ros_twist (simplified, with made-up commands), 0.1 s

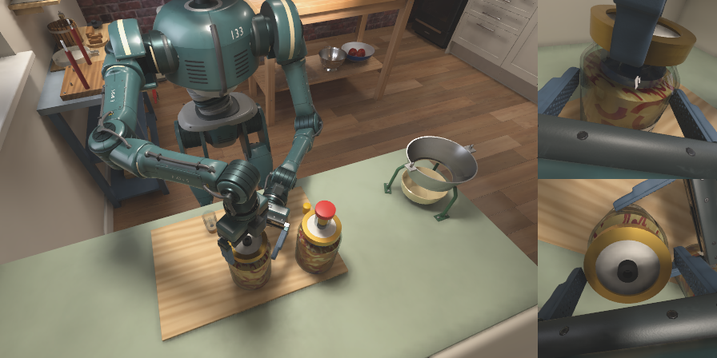R 568 -72 980, -1 -1 -100, -54 84 0, 104. L 552 -55 915, 71 -68 -17, -69 -72 0, 107. Base. Camera 892 -128 1567, -62 22 -76, 35 94 -1

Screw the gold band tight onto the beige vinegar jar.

right_twist: {linear: {x: 0.006, y: 0.004, z: 0.003}, angular: {x: 0.02, y: 0.00, z: 2.10}}
right_gripper: {position: 0.104}
left_twist: {linear: {x: 0.000, y: 0.000, z: 0.000}, angular: {x: 0.00, y: 0.00, z: 0.00}}
left_gripper: {position: 0.097}
cmd_vel: {linear: {x: 0.000, y: 0.000}, angular: {z: 0.00}}
